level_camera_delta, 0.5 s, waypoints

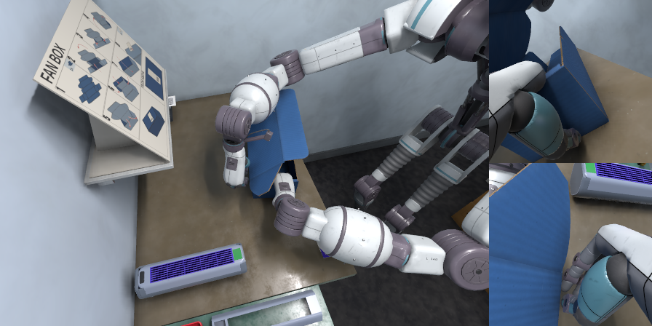R -23 740 513, 17 89 42, -33 45 -83, 1, tips 20 42 150, 31 64 154, 6 63 153. L 110 818 492, -7 95 31, 7 31 -95, 6, tips 21 -44 152, 30 -69 153, 6 -71 153. Base. Camera 846, -2 79 61, 100 3 0

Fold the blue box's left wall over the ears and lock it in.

R521503501500500500499t505531488i498478489m501490495 L501511501502500501494t505467486i499516493m500509496 B500500500
